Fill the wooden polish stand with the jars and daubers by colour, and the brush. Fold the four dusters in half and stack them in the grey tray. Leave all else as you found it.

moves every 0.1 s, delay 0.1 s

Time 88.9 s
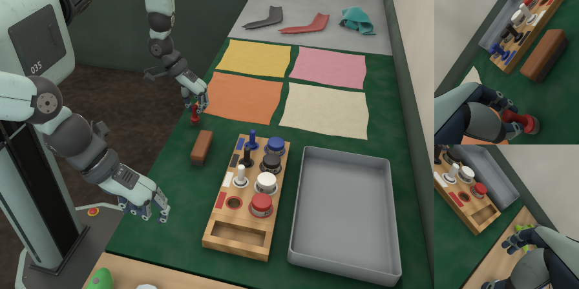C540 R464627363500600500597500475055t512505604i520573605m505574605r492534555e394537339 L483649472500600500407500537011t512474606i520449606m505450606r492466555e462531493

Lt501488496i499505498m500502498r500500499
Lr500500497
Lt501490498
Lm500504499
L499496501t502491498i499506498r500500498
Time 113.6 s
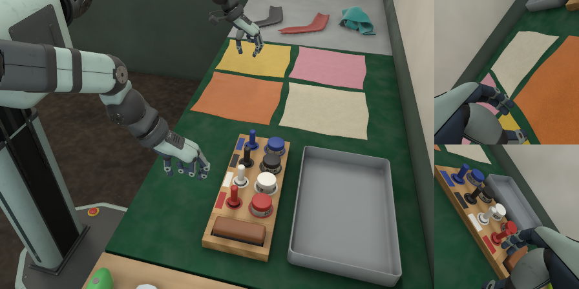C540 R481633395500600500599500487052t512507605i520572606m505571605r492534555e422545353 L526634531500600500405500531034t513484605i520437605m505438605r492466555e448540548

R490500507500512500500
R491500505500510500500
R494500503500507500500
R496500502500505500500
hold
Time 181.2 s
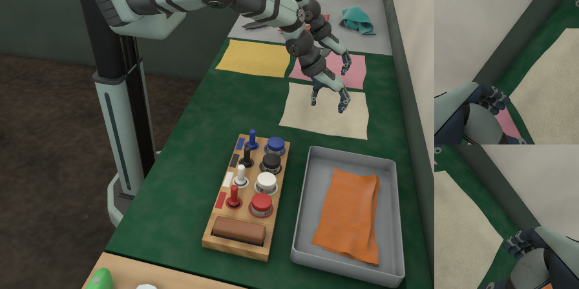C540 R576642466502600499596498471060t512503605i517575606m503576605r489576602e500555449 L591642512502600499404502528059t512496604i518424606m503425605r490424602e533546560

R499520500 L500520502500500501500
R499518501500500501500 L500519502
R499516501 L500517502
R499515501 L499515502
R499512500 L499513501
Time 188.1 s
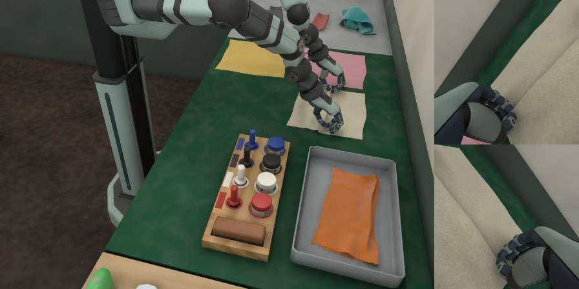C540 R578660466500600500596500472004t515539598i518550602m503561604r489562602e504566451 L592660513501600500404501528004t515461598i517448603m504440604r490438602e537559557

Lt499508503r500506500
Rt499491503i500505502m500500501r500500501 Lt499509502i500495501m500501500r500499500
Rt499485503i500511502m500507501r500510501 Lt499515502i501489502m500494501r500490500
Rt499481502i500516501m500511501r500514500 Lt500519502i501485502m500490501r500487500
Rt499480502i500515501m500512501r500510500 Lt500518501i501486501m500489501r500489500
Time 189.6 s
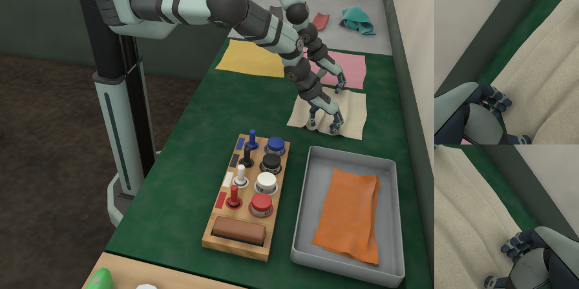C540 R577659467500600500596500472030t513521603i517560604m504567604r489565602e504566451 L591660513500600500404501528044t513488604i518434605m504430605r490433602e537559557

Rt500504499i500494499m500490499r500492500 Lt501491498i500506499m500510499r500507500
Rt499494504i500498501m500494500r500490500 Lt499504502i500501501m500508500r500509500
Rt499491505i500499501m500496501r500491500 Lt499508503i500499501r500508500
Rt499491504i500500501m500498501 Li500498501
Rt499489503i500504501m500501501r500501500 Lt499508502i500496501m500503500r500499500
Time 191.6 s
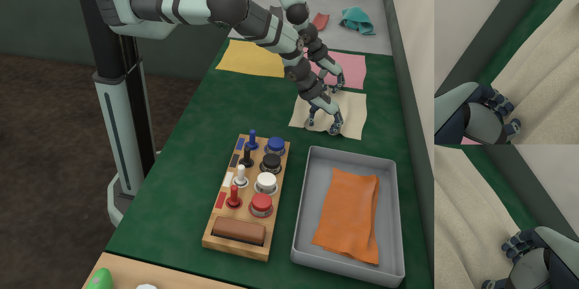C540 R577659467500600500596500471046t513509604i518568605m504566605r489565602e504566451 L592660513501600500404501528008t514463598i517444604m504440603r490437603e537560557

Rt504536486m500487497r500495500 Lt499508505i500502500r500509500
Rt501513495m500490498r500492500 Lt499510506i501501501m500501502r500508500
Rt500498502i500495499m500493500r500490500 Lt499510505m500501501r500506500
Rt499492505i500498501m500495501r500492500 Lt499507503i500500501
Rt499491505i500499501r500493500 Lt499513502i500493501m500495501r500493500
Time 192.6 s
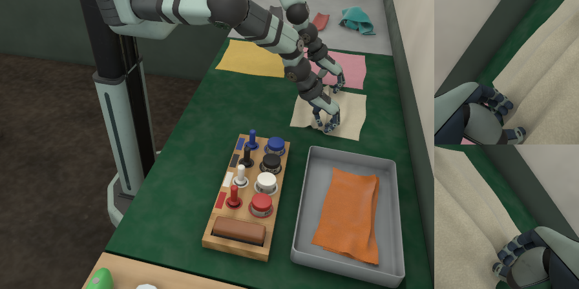C540 R577659466500600500596500472008t513531603i517551604m503552605r489548602e504566451 L591660513501600500404501528040t513486604i518433605m503433605r490436602e537559557

Rt499496501i500501501
Rr500499500 Li500498500m500497501
Ri500501501 Lt500506500i500505500m500498501
Rt500497501m500499500 Lt500505500i500508500m500499501
Rt500497501 Lt500504500
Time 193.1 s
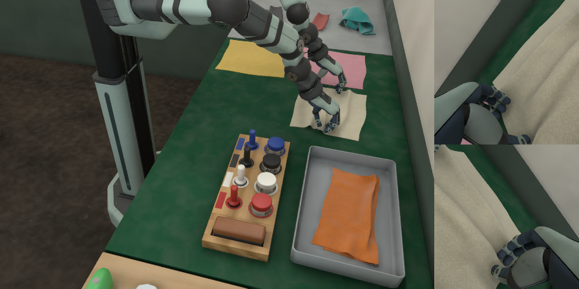C540 R577659466500600500596500472010t513529603i518552605m503552605r489547602e504566451 L592660513501600500404501528050t513491604i518427605m503430605r489434602e537559557

Rt500498500 Lt500503500m500500501
Rt500503500i500498500m500497500 L497501501t500502501i500502500m500501501
Rt501506498i500496499m500496499 L497498501t500501501
R497503500 L498497501m501502500
R497503500t501506498i500496499m500496499r500499500 L499495501t500504500i500496500m501498500r500496500
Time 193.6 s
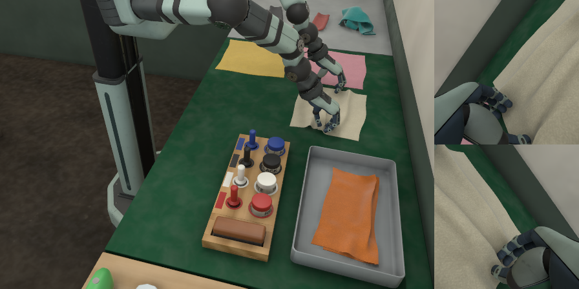C540 R577659466500600500596500471008t513530603i518551605m503551605r489547602e504566451 L591659513501600500404501528046t513491605i518434605m503431606r489434602e536559557

Rt500505499 Lt500504499i500493500m500495499r500492500
L500497500t500505499i500490500m500492499r500490500
L502498499i500493500
Rm500496499r500499500 L503498499t500502500
Ri499497499 L502499500m500499500
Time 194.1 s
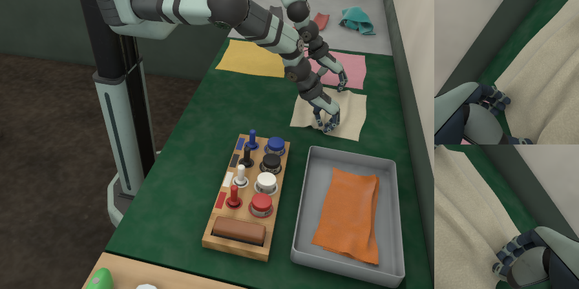C540 R577659466500600500596500472005t513532603i518549605m503551605r489546602e504566451 L592658513500600500404500528059t513496604i518425605m504425605r489425602e536558557

L501500500
Rm501495499
L500501500
L499502500
Rt500505498 L499504500
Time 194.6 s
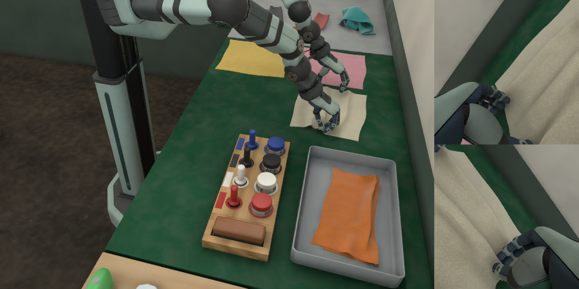C540 R577659466500600500596500472004t513532603i517549604m504550605r489545602e504566451 L593658513500600500404500528061t513497604i518424605m504424605r489424602e536559557

Rr500499500 L499504501
L499503501
L499502501
Rt500505499 L499503501
hold
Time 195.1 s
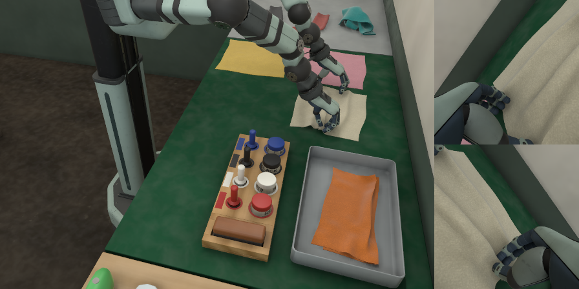C540 R577659466500600500596500472004t514533603i517549604m504550605r489545602e504566451 L593660513500600500404500528061t513497604i518424605m504424605r489424602e537560557

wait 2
Lt499500500m500500501
Rt500505498i500496499 Lt499496500i500503500m500503501r500504500
Lt499494500i500505500m500505500r500506500
Rm500495499 Li500505500m500505500
Rt500506498 Lt500494500i500505500r500505500
Li500505500m500505500r500505500
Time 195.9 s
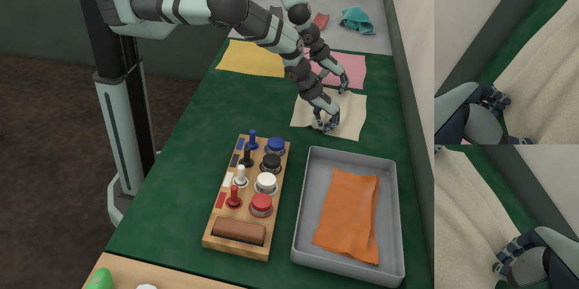C540 R577659466500600500596500472004t514533603i517548605m504550605r489545602e504566451 L593660513501600500404501528056t513495604i518428605m504426605r489429602e537560557

Li500505500r500505500
Lt500494500i500505500m500505500r500505500
Li500505500m500505500r500505500
Li500505500m500505500r500505500
Lt500494500i500505500m500505500r500505500
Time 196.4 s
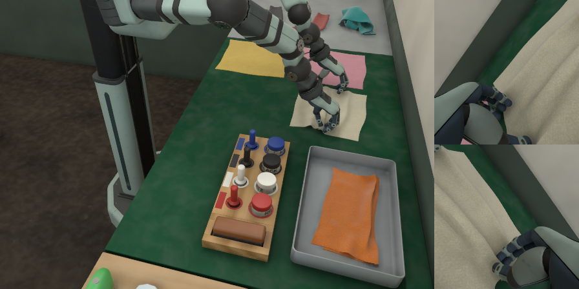C540 R577659466500600500596499472004t514533603i517548605m504550605r489545602e504566451 L593660513501600500404501528049t513492604i518432605m504429605r489436602e537560557

Li500505500m500505500r500504500
Rt501516493i500491496m500492497 Lt500495500i500505500m500505500r500504500
Rt503528485i499484492m500488495 Lt500495500i500505500m500505500r500504500
Rt505533479i499480490m500486494 Lt500495500i500505500m500505500r500504500
Rt505533479m501487494 Lt500495500i500506500m500505500r500504500
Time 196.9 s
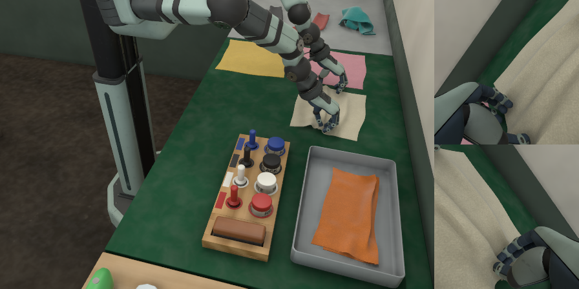C540 R577659466500600500596500472001t513534602i514547604m503549605r489545602e504566451 L593660513501600500404501528042t512489604i518435606m504434605r490443602e537560557

Rr500499500 Lt500495500m500505500r500504500
Rt504532479i500480490m502487494 Lt500495500i500506500m500505500r500504500
Ri499479490r500498500 Lt500495500i500507500m500505500r500504500
Lt500494500i500505500m500505500r500504500
Rt503533478i499479489m501486493 Lt500494500i499502499m500505500r500504500
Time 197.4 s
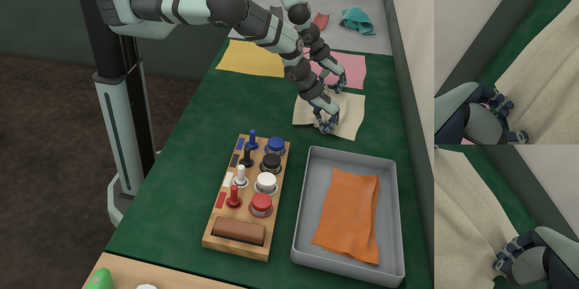C540 R577659466500600500596500472000t515535602i517547604m503548605r489543602e504566451 L593659513501600500404501528033t512485605i518437606m504441605r490449602e537560557

Ri499479489 Lt500494500m500505500r500504500
Rr500499500 Lt500494500m500505500r500504500
Lt501494500m500505500r500504500
Lt501493500m499506500r500505500
Lt501497499m499506499r500505500
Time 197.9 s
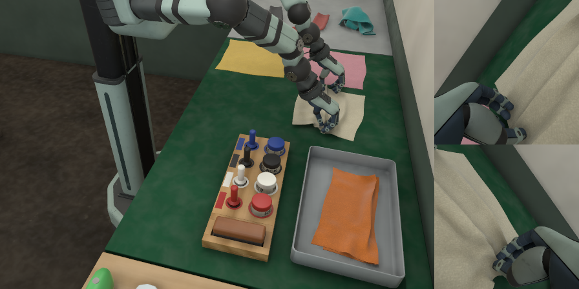C540 R577659466500600500596500472000t515535602i517547604m503547605r489542602e504566451 L593659513500600500404501528026t512481605i517439605m504447606r489455602e537560557

Lm500506499r500505500
Lm500506499r500505500
Ri499478489 Lm500505500
Lm500505500
Lm500505500
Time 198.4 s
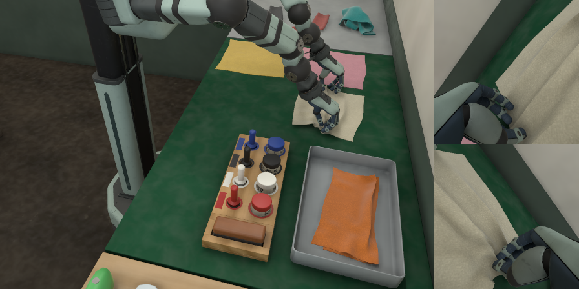C540 R577659466500600500596500472000t515535602i517547605m503547605r489542602e504566451 L593660513500600500404500529022t512481604i517439605m503453605r489462602e537560557

Rm502486494 Lt501495499i500501500m500501499r500491500
Lt501483496i500508499m501504498
Rt504534478 Lt503470489i500517496m501508496
Ri499477488r500499500 Lt505463480i500524492m501512494
Rt504535477 Lt504470482i499523491m500512494r500501500
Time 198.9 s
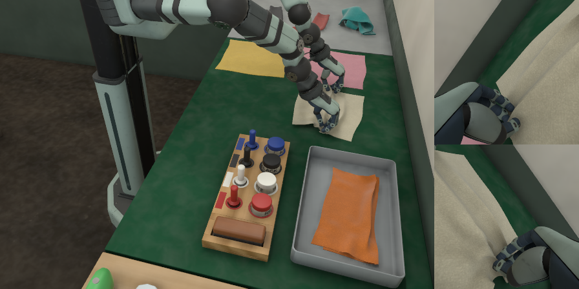C540 R577659466500600500596500472000t515535603i517547605m501545605r489541602e504566451 L593660513501600500404501528000t515461600i518449603m504457604r489453602e537560557

Rm504487493 Lm501513494r500503500
Rr500499500 Li499517493
Lt503476485m500513494
Lt503476484i503519492r500502500
Lt503475484m502510495r500502500
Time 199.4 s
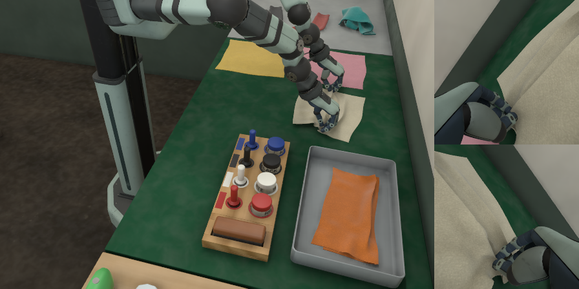C540 R577659466500600500596500471000t516536603i518547605m501544605r489540602e504566451 L593660513500600500404500528000t516459599i515449604m503462603r489456602e537560557

Li503520492m501511494r500503500
hold
Lr500502500
Lt502476483i503520491m501510494
hold
hold
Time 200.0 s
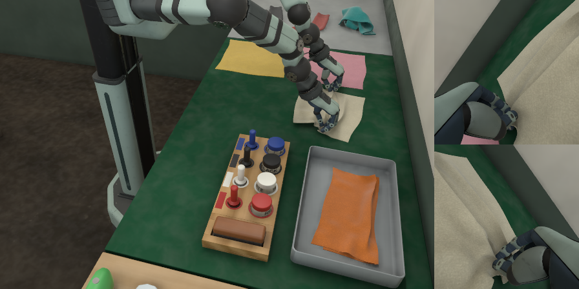C540 R577659466500600500596500471000t516536603i518547605m501544605r489540602e504566451 L593660513501600500404500528000t518458599i514449604m504464603r489459602e537560557

Lt499475483i498521490r500501500
Lm500502499
Lm500501500
Lt499478484i498524489r500501500
hold
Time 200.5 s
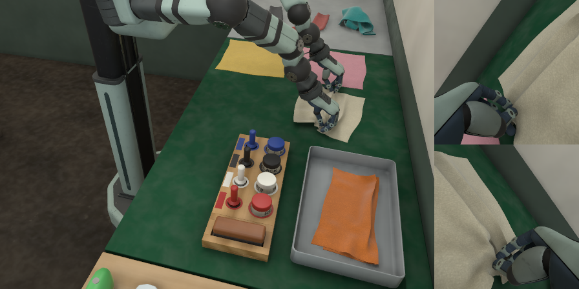C540 R577659466500600500596500471000t516536603i518547605m501544605r489540602e504566451 L593660513501600500404501528000t520454598i518447605m505473598r489460602e537560556

hold
hold
R499502502 L500501502
R499501502 L500500502
R499498502 L499498502
R499496502 L499495502
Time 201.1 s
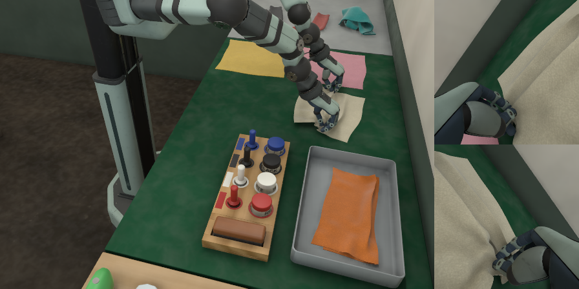C540 R577659466500600500596500471000t516536603i518547605m501543604r489540602e504566451 L593660512500600500404500529000t518454598i516447605m505473599r489461602e537560557

R499493501i498476487m503489494 L499492501
R499490501 L498490500i501525489
R499489501t503534477i498475487m501495498 L497489500
R500488501e499499498 L498488499
R500488501e498497498 L498488500
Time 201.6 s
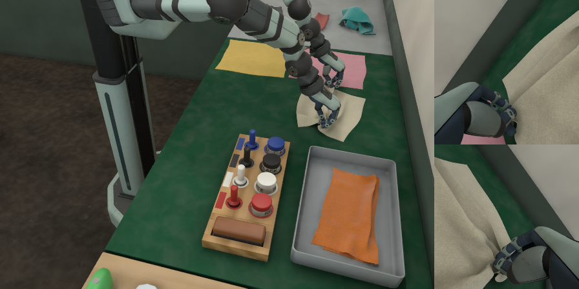C540 R577655467500600500596500472000t516537603i518548605m504536602r489540602e503563451 L592655512500600500404500528000t518454598i516447605m505473598r489461602e536557557

R500489500m500495497r500499500 L498489500
R500489501i498474487 L499490500
R499490502 L499491500
R499492501t503534476 L498492500
R500493500 L498493500
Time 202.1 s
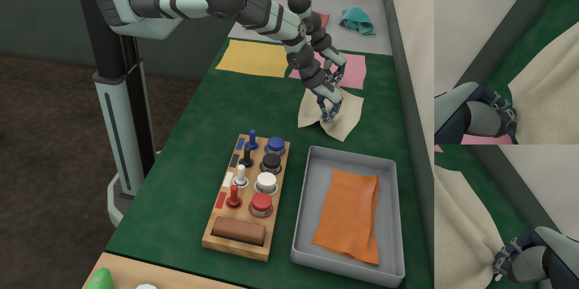C540 R577650467500600500596500472000t516537603i518548606m504536602r489539602e502560450 L592650512500600500404500528000t518454598i516447605m505473598r489461602e535553558

R500495500t503535476
R499496501 L499497501
hold
Ri497473486m500495497r500499500
hold
